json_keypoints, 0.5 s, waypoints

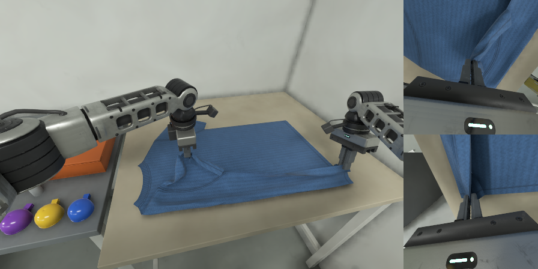R 411 -559 488, -26 0 -97, 97 -1 -26, 5. L 527 -56 537, 11 -3 -99, -99 1 -11, 4. Base. Head -12 38. Camera 124 -18 921, 77 -16 -61, -21 -98 0
{"right": {"points": [442.1, -559.6, 603.6, 398.7, -558.9, 491.1, 422.9, -559.1, 484.5]}, "left": {"points": [513.5, -52.3, 655.7, 515.0, -56.1, 535.2, 538.8, -56.4, 537.9]}, "base": [0.0, 0.0, 0.000], "head": [-0.210, 0.662]}

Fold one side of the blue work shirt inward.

{"right": {"points": [450.7, -560.1, 583.4, 403.0, -559.4, 472.5, 428.0, -559.6, 464.8]}, "left": {"points": [537.4, -52.5, 603.3, 538.6, -56.6, 482.7, 564.3, -57.0, 485.8]}, "base": [0.1, 0.1, 0.001], "head": [-0.196, 0.662]}
